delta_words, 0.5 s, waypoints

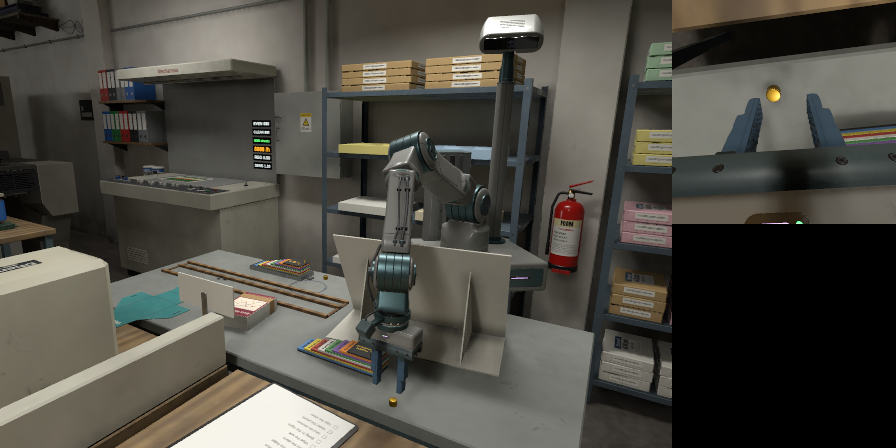R 106 492 764, -1 100 0, -83 -1 56, 41. Base. Camera 539, 0 23 97, 100 -1 0

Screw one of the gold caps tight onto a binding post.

R right 9 down 6 near 7 ccw 2 B500500500
